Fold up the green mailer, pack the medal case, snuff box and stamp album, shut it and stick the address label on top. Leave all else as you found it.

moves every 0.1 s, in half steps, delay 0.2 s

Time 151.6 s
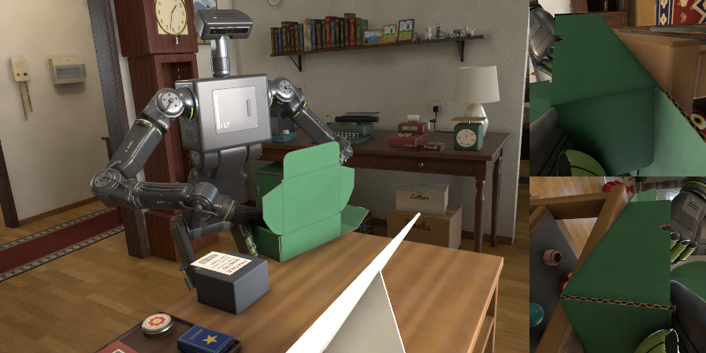C514 R501616516550570448575496566043t507481619i520539621m504540622r488547621l472549609e390577546 L543615547549561437578501562000t514463623i520451625m504450624r487450622l472450609e569586659

hold
hold
R494538498
R494540498
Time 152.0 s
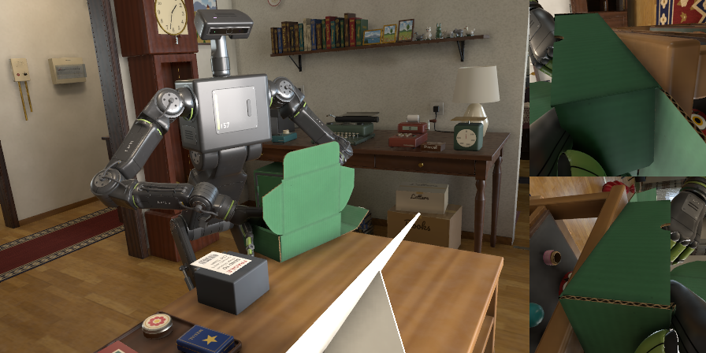C514 R501616516550570448575496566048t511476617i520539621m504540622r488547621l472549609e390577546 L543615547549561437578501562000t514463623i520451625m504450624r487450622l472450609e569586659

R495544496 Lt507469485i498520489m500504498
R495546496
hold
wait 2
R494532498
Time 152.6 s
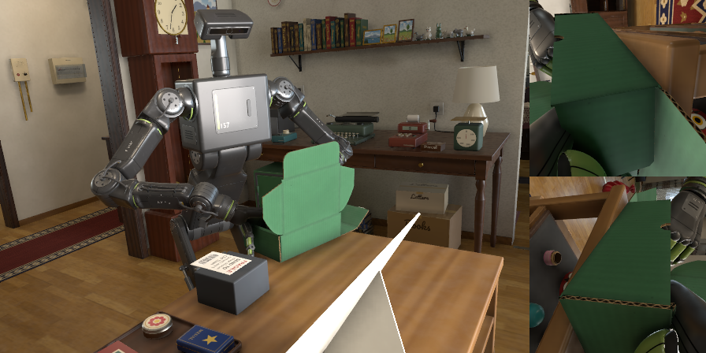C514 R501616516549570448575496566048t511476617i520539621m504540622r488547621l472549609e390577546 L543615547549561437578501562000t515463623i521451625m504450624r487450622l472450609e569586659

R494520498
R494512498
R494506498
R495504496494502493500
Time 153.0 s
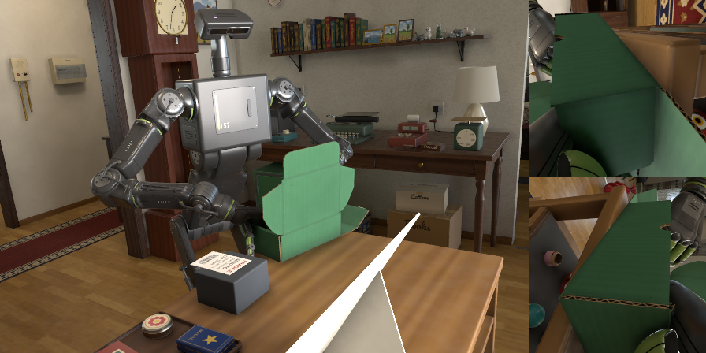C514 R501616516549570448575496566048t511476617i520539621m504540622r488547621l472549609e390577546 L543615546549561437578501562000t515463623i521451625m504450623r487451622l472450609e569586659

R495506496498502490500
R495506496499502491500
R493508495499502493500t500503502
R493512495t499505503
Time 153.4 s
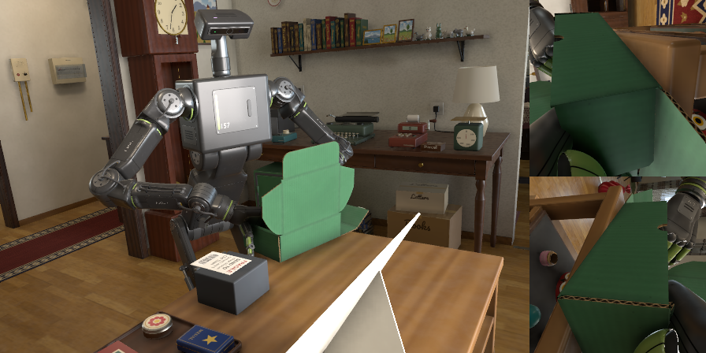C514 R501615517552569449575493566048t511476617i520538621m505539621r488547621l472549609e389576547 L543615546549561437579501562000t515463623i521451625m504450623r487451622l472450609e568586660

R493516495497500497500t499506503
R493522495t498505501
R493528495
R493536495 Lr502508496l501501500
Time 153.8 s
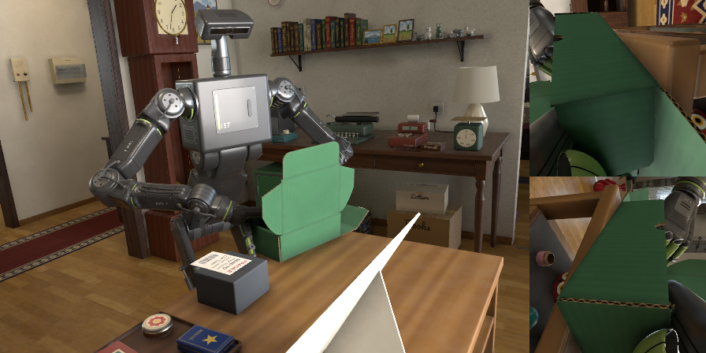C514 R501615517552569449575491565042t510482620i520538620m505539621r488547621l472549609e388577547 L543615546549561437579501562000t515463623i521451625m504450624r487451622l472450609e568586659

R494544493
R493544495
R493544495
hold
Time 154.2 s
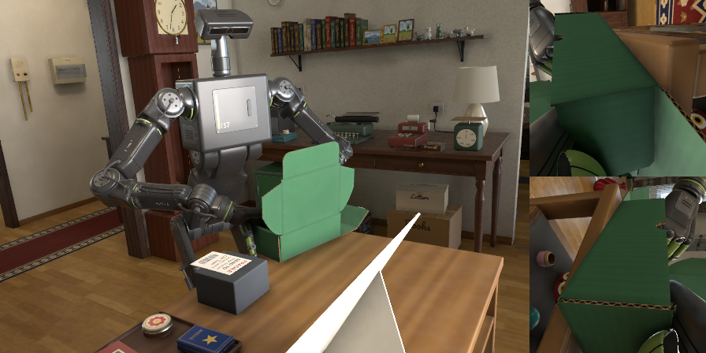C514 R501616517551569449576491564040t509483620i520537620m505539621r488547621l472549609e389577547 L543615547549560437578501562000t515463624i521451625m504450624r487450622l473450609e569586659

hold
Ri501514506m497514508r500507500l499506500
Ri500506503m498513507
Ri500506502m499512505r500507500l499506500
Ri500507502m500507501r500504500l501505500
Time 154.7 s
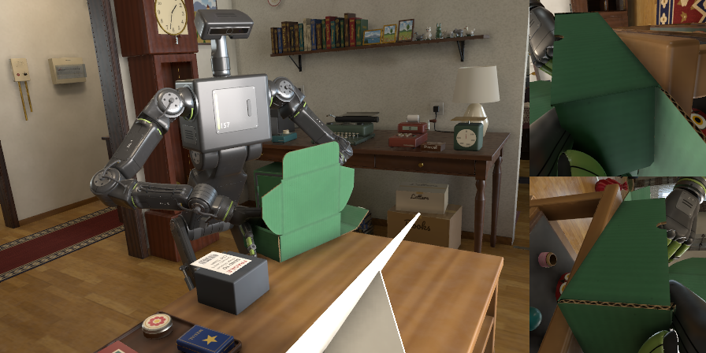C514 R501616517550570449576492564042t509483620i520540621m504542623r488548621l472550609e389577547 L543615547549560437578501562000t515463624i521451625m504450624r487450622l473450609e568586659

Ri501509503m500502499
Ri501506502 Lm501503499l499502499
Rm500498499l500501500
hold
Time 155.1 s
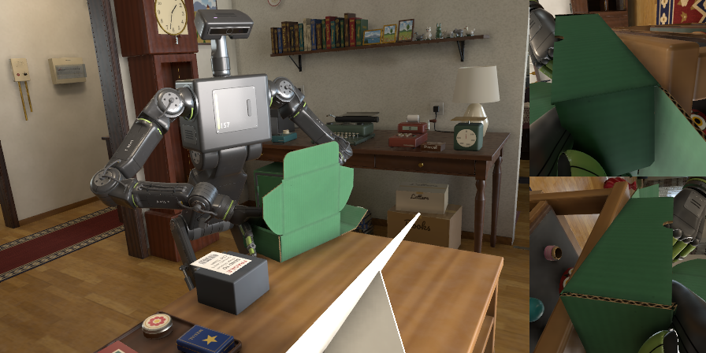C514 R500616515549568446575498566054t509484620i520551626m503555628r488556621l473557609e389577546 L543615547549561437578501562000t515463624i521451625m504450624r487451622l473450609e568586659

hold
hold
R496528505t506519506i500494498m502494497r500491500l500491500
R495514507t506532507i499487495m502491496
R498502506t506543503i498482491m502489494r500493500
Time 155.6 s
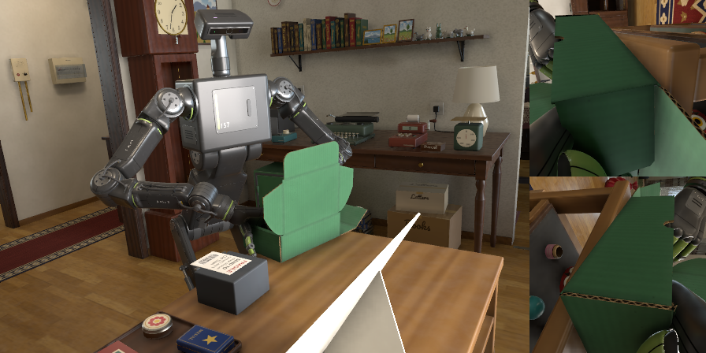C514 R500616515549568445575498566054t509484620i521553626m503553627r488556621l473558609e389577546 L542615547549561437578501562000t515463624i521451625m505450624r487451621l472450609e568586659

R500492504t503537498i498486492m501492495l500497500
R502490501t502523496i498487492m500493496 Lt504467483i498517491m500506496r501504498l501501500
R503494497t502527489i498485492m500493497
R507496494t501528489i498486493m499494498
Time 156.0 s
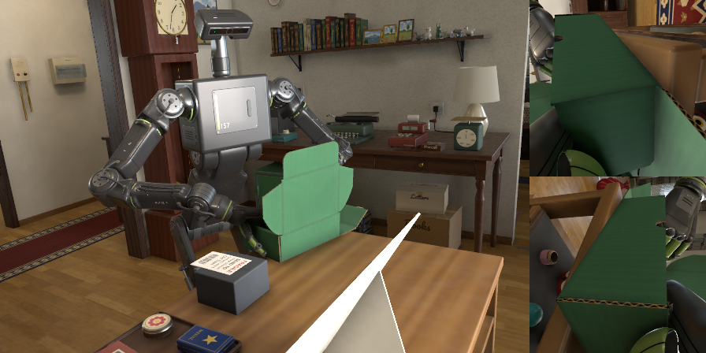C514 R500615516550570449576493564006t515521626i520541621m506543622r488547622l473549609e388576547 L542615547549561437578501562000t515463624i521451625m505450624r488451621l472451609e568586660

R509498489
R511498485i498486492m501494497
R513498484t500528491 Lt505469484i499520490m501506497l500501500
R510498487m500493496
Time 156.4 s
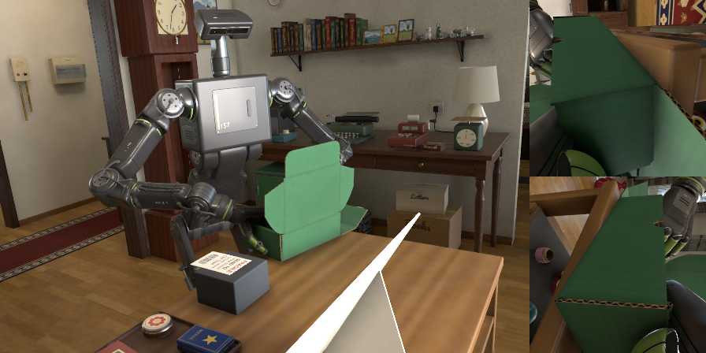C514 R501614515551569448576492565004t516522624i520540622m505542623r488547622l472549609e389576546 L542615547549561438578501562000t514462623i520450625m504450623r488450621l472450609e568586660

hold
hold
hold
R501500492
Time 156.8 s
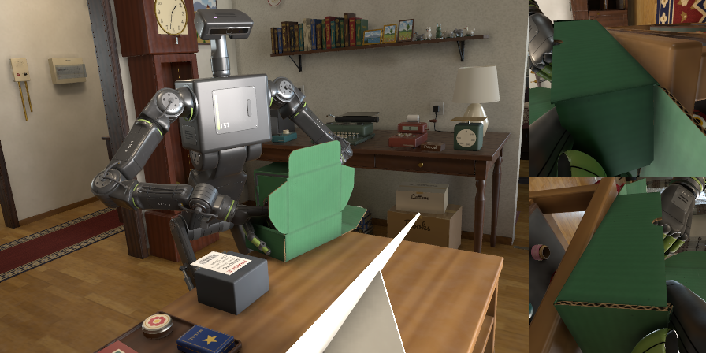C514 R503614514552569449575491566004t515522624i520540622m505542623r488547622l472549609e391577546 L543615546549561438578501563000t515461623i521449625m505450623r488451621l472451609e568586660

R501502492 Ll500502499
Rt499527491i498487492m500492495
R501502492
hold
R503502493
hold
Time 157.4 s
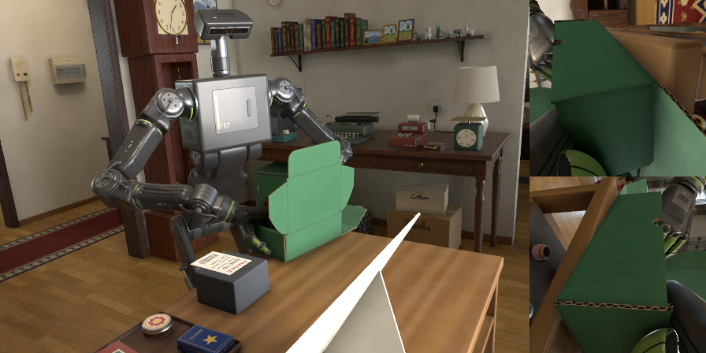C514 R503615514552569449575491566004t515522624i520540622m505542623r488547622l472549609e391577546 L543615546549561438578501563000t515462623i521450625m505450623r488451621l472451609e568586659

hold
R500502494
hold
Rt498527491m501491494
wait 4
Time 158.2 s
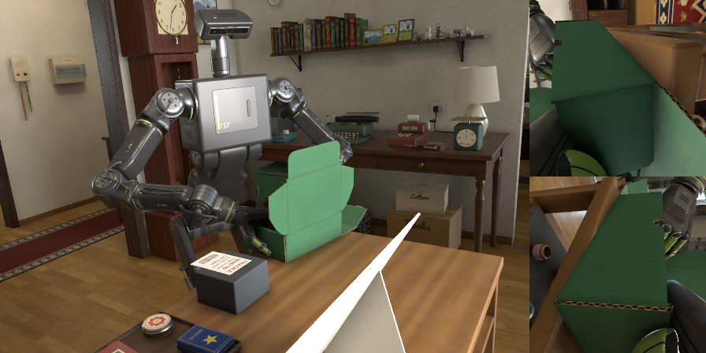C514 R503615514553569450575491566004t514522624i520540622m504542623r488547622l472549609e391577546 L543615546549561438578501563000t515462623i521450625m505450623r488451621l472451609e568586659

Rt499513497i499493497m501495497
Rt501500500i500499500m500499500
Rt500498500i500502501m500502500r500502500l500502500 Lt505470485i498521489r500503499l500501500
Rt500496500i500504501m500504500r500505500l500505500
Rt500494500i501515501m500514500r500511500l499511500
Rt500496500i501522501m500518501r500516501l499513500
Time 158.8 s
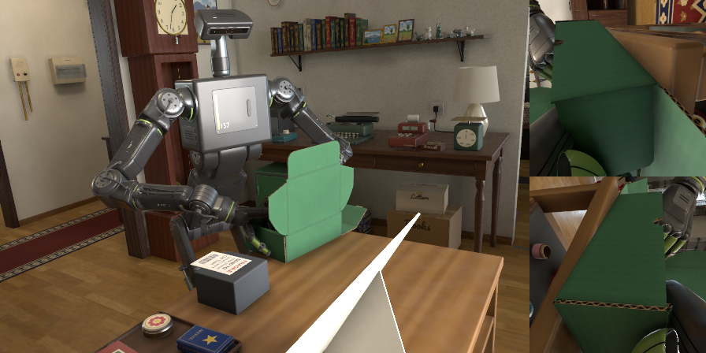C514 R503615513553568449575491566009t515520624i520543623m504545624r488548622l472550609e391577546 L543615546549561438578501563000t515462623i521450625m505450623r487451621l472451609e568586659

R501504498t500499500i501524499r500511500l500509500
Rt500503500i500519498m500509501r500507500l500508500
Rt500509500i499508500m500501501r500499500l501501500
R502504501t501519498i499492500m501494499r500495500l501497500
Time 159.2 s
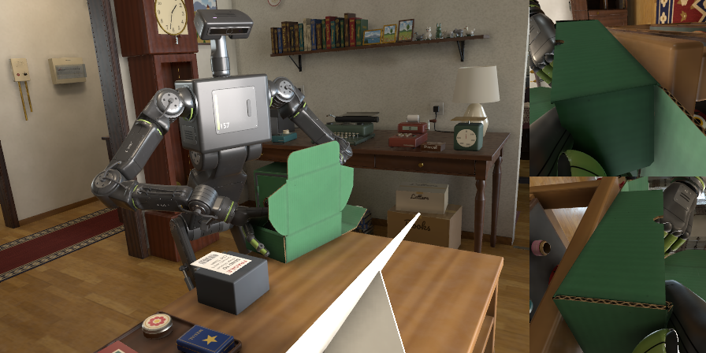C514 R503614513553567448575491565033t515516624i521567624m504563624r488563622l472563609e391577546 L543615546549561438578501563000t515462623i521450625m505450623r487451621l472451609e568586659

Rt503529493i499481498m501489497
Rt504533488i500478495m501487495
R505500504t503530489i500486496
R507498505t502525492i500495500m500495498r500498500l499497500 Lm500505498
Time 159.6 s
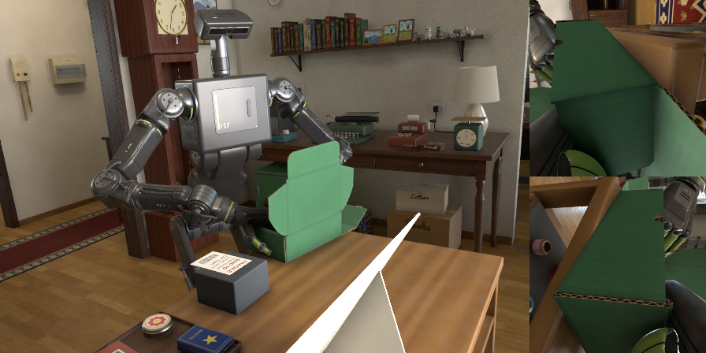C514 R502614512552567448575492565016t515527624i520558622m504558624r488559622l473561609e391577546 L543615546549561438578501563000t515462623i521450625m505450623r487451621l472451609e568586659

R510496506t501516495i500504503m499503502
R511496505t500509497i500507503m499505502
R515496500t500505498i500507502m500505502
R518498494t499502499
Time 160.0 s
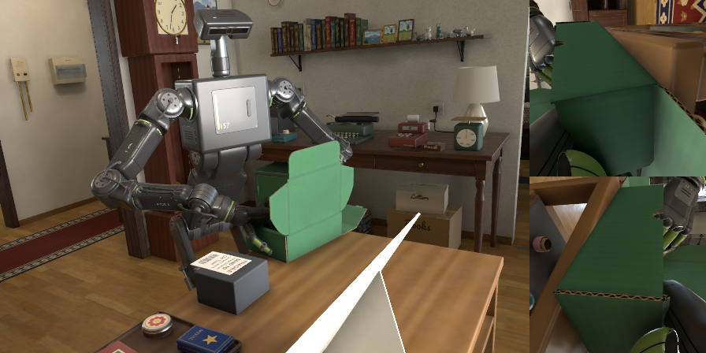C514 R502614511551568447576493565008t516531624i521554623m504555623r488557622l472559609e391577545 L543615546549561438578501563000t515462623i521450625m505450624r487452621l472452609e568586660

R518498492t499501500i500503501
R514500493t499501500i500502501m500501501
R510504496t499501500i500502501
R507508499t499501500i500502500
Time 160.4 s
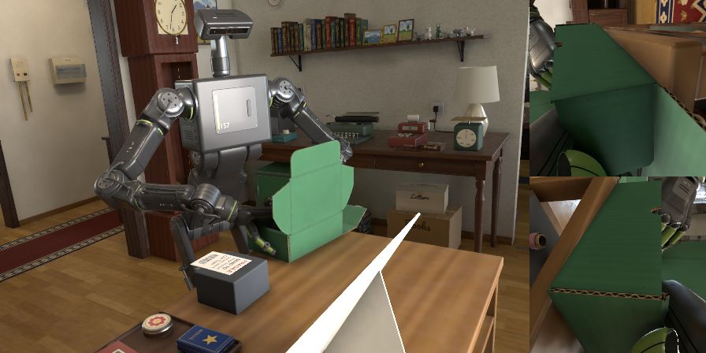C514 R505613510553567448575492565016t516528624i521560624m504559624r488558622l472558609e393577544 L543615546550561438577501563000t516462623i521449625m505450624r487452621l472452609e568586660

R504510500t499500500
Rm500501500
hold
Ri500501501
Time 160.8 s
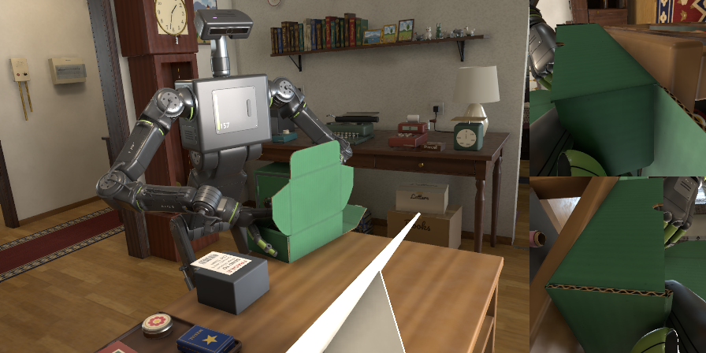C514 R506614510553567448575491566019t515526624i521562625m504559625r488558622l472558609e394578544 L543615546550561438577501563000t515462623i521449625m505450624r487452621l472452609e568586660

hold
R502506501498498499500t501508498i500497499m500498499r500498499 Li497522488l501501499
R502508501496494500500t502520494i500490496m500495498r500497499
R502508501494490500500t504532488i500484494m500491497r500495498
R504510502494488500500t504534486i500486495m500492497r501495498
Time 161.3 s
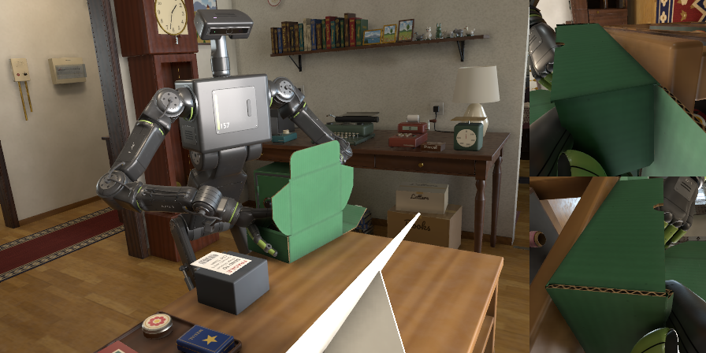C514 R506614510554567448575492566020t515526624i521562625m504560625r487557622l472558609e394578544 L543615546550561438577501563000t516462623i521449625m505450624r487452621l472452609e568586659

R503510503494490500500t503535485m500493497l500498500
Rt503535485m500496499l500497500
Rt502534485i499495499
Ri499495498
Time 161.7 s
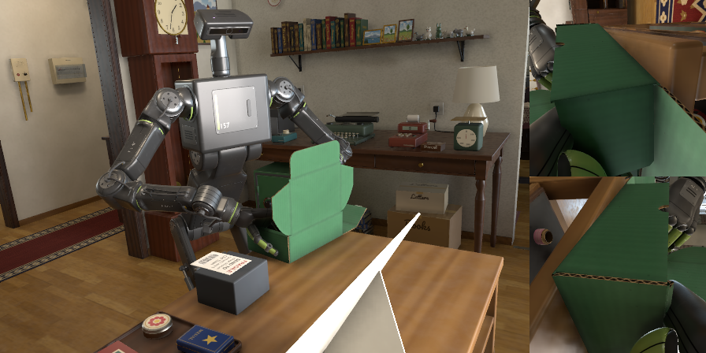C514 R505614509554566448572496569005t516531623i521550621m504552622r488553620l472558609e395577543 L543615546550561438577501563000t516462623i521449625m505450624r487452621l472452608e568586659

R506512507
Ri500494497
hold
Rr500498499 Lt504471486l500501500
Ri499495498
hold
Rt501533484
R506510507
R506508507
R506506507r500497499
R506504507
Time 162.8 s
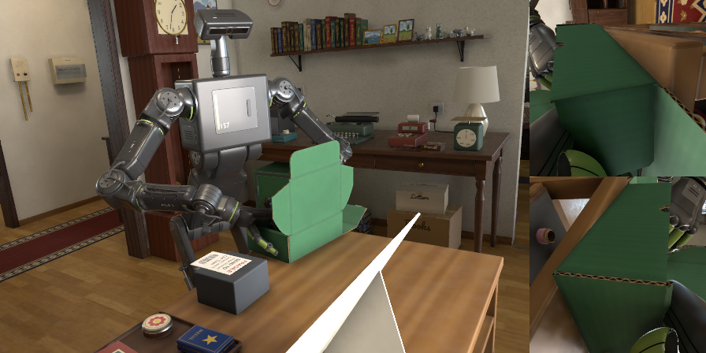C514 R505614509553566447572497569004t516533623i520551622m504552623r488553620l472555609e395577543 L543615546550561438577501563000t516462623i521449625m505450624r487452621l472452609e568586659

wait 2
Rr501496498
hold
Rt500533485
Ri500495498
Rt500533484
R508506508 Lt503471486i497523488l501501500
R508512508m501497499
R506518507
R506524507i500496498
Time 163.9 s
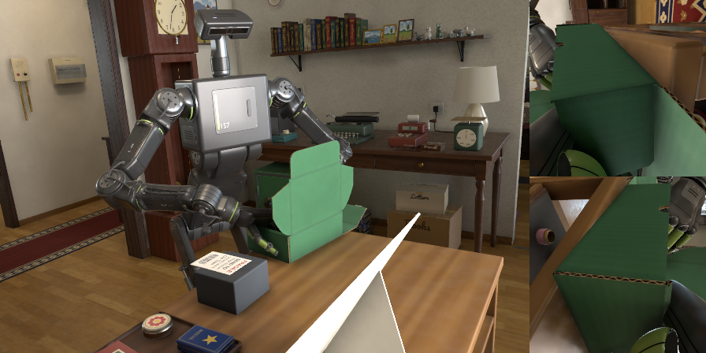C514 R505614509554566448572497570004t516533623i521551622m504552623r488553620l472555609e395577543 L543615546550561438577501563000t515462623i521449625m505450624r487452621l472452609e568586659

R506530507
R506534507t504532485i499491496m500495497r500499500
R506536507
R506538507
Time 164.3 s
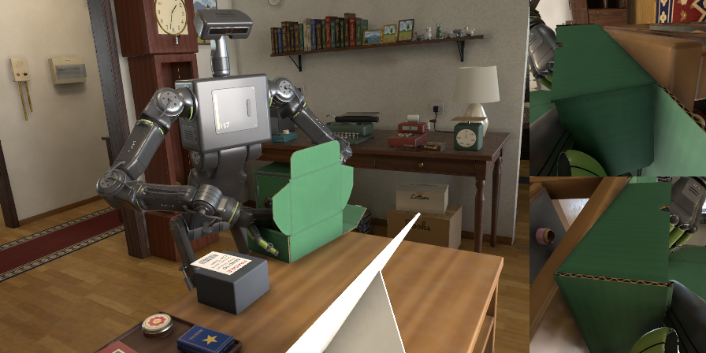C514 R505614509553566447572497569004t515533623i521551622m505553624r488553620l472555609e395577543 L543615547550561439577501563000t515462623i521450625m505450624r487452621l472452609e568586659

Rr500498499
R506538507
hold
hold
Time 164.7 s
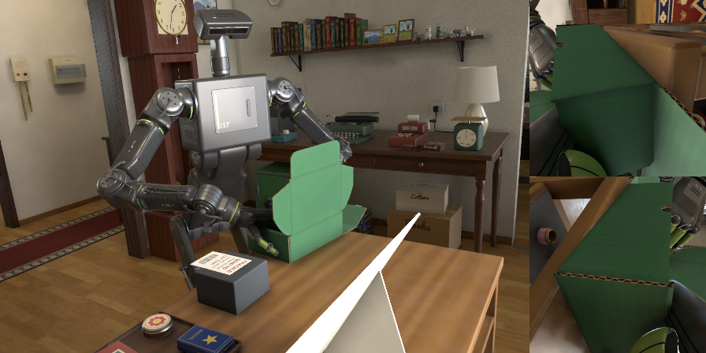C514 R505614509553566447572498569004t515533623i520551622m505552623r488553620l472555609e396577543 L543615547550561439577501563000t515462623i521450625m505450624r487452621l472452609e568586659

Rt496492500
Rt495482499
Rt496483499
hold
Rt500499500
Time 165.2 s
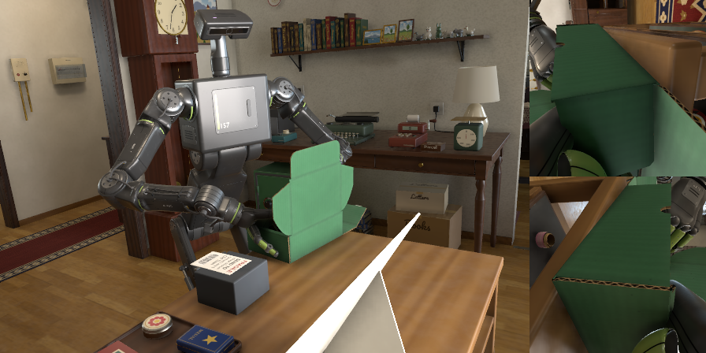C514 R506615510554568449571496570011t512521623i520546620m505548621r488552620l472555609e396577543 L543615547550561439577501563000t515462623i521450625m505450624r487452621l472452609e568586659

Rt500505501
Rt500507501
Lt503471487i497524487m500504498l500501499
Rt500503500
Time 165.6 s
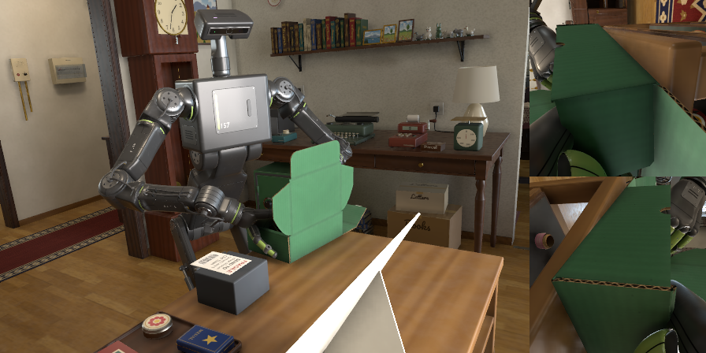C514 R507615510554567450571496570013t511518623i520545620m505548621r488552620l472555609e397577543 L543615547550561439577501563000t515462623i521450625m505450624r487452621l472452609e568586659

hold
Rt500501500
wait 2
R498538499
R498542499
R498544499
R498548499
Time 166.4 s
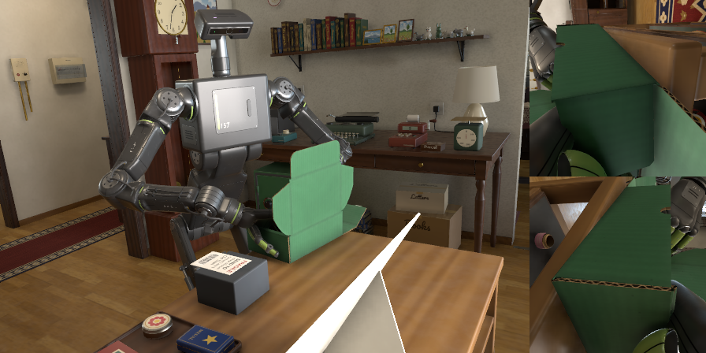C514 R507615510554567450571496570009t511523623i520545620m505548621r488552620l472555609e397578543 L543615547550561439577501563000t515462623i521450625m505450624r487452621l472452609e568586659

Rt501500500
Rt502500500
Rt503501500
Rt504502499 Lt503471486r501501500
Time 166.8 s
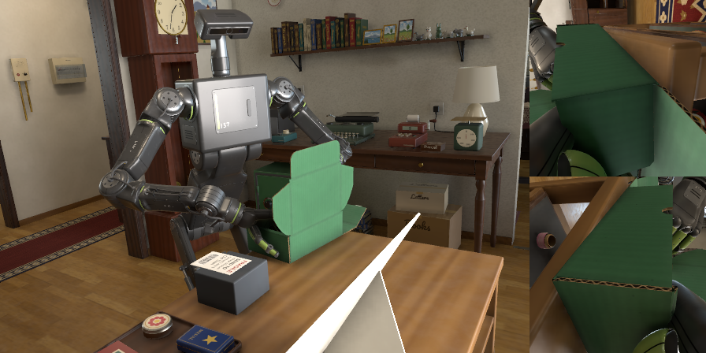C514 R507615510554568449571497571009t512523624i520545620m505548621r488552620l472555609e397577543 L543615547550561439577501564000t515462623i521450625m505450624r487452621l472452609e568586659

Rt504504498
Rt504505498
Rt500504499i500498499
R497540501t500501500i500499499
R497532501t499498501i500501500m500501500r500501500l500501500
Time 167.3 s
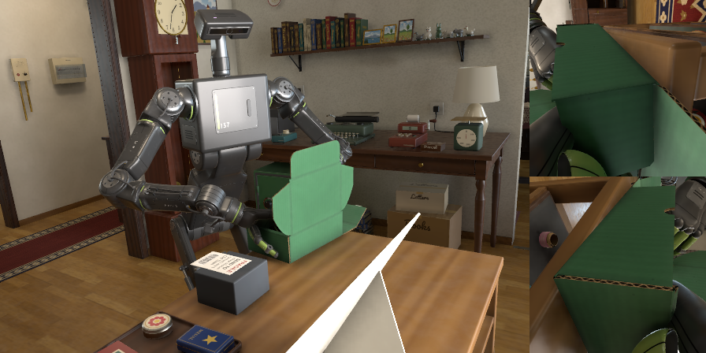C514 R507615510553567449570499571007t516524622i520545620m505548621r488552620l472555609e397577542 L543615547550561439577501564000t515462623i521450625m505450624r488452622l472452609e568586659

R497524501t499497501i500501500m500502500r500502500l500502500
R497514501
R497506501
R499502502
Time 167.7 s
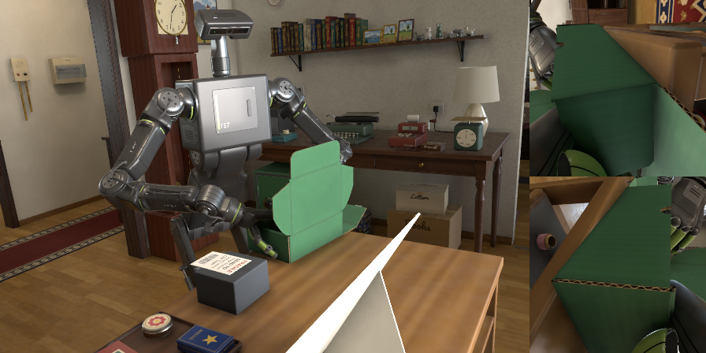C514 R506615510553568450571497570011t515522623i520547620m505549621r488553620l472557609e397577543 L543615547550562439577501563000t515462623i521450625m505450624r488452622l472452609e568586659

R499502502t500503500
Rt500506500
hold
hold
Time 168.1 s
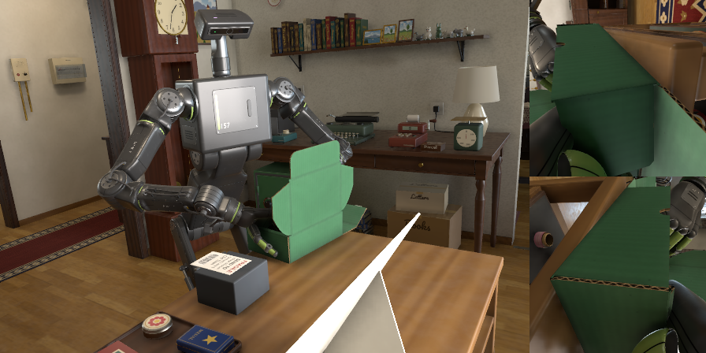C514 R507614510555566449570496571011t515523623i520547620m505550621r488554620l472557609e396578543 L543615547549561439577501563000t515462623i521450625m505450624r488452621l472452609e568586659

Rt500504499
Rt500505499
Li497524486l502501500
R499512502t500506499
R499518502
R497522501t500507499
R497528501
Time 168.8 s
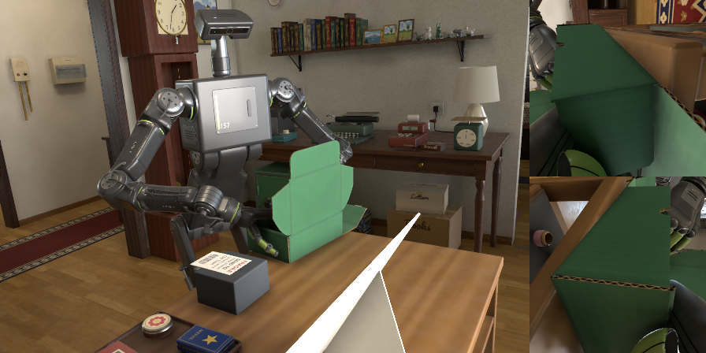C514 R507614510556565448571496571009t515524624i520547620m505550621r488554620l472557609e395578544 L543615547549561438577501563000t515462623i521450625m505450624r488452621l473452609e568586659

R499532502t500507498
R499536502t500507498
R499538502t501508498
hold
